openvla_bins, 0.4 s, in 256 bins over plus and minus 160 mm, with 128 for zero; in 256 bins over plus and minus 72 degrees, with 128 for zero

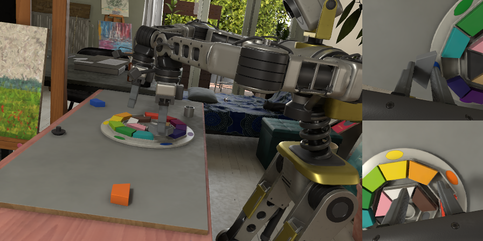R -155 -59 1118, -27 93 25, -3 -27 96, 48. L -52 14 921, -12 95 28, -4 -29 96, 28. Base. Camera 1266, 12 -95 -29

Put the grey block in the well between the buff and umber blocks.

73 103 187 123 162 143 111 122 106 198 124 156 136 60 128 128 128
